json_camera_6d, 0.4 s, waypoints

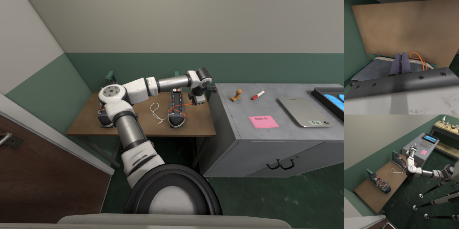R 134 -72 706, 0 40 92, 24 89 -39, 4. Base. Camera 601, 0 -63 -77
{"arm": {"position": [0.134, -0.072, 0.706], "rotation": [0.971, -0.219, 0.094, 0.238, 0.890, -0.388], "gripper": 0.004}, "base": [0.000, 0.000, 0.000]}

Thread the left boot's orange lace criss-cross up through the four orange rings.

{"arm": {"position": [0.165, -0.080, 0.798], "rotation": [0.805, -0.466, 0.368, 0.594, 0.635, -0.495], "gripper": 0.000}, "base": [0.000, 0.000, 0.000]}
